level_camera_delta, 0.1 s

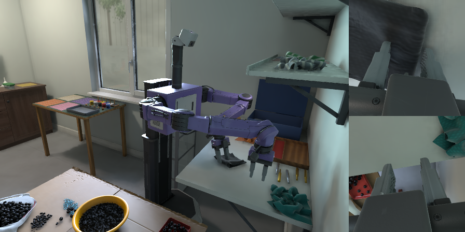R 371 540 782, 0 100 0, 87 0 -50, 39. L 293 629 1064, 20 95 -24, -89 7 -45, 45. Base. Camera 651, 1 33 94, 100 -2 0

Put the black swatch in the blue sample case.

R500500500 L501504501500500500490 B500500500
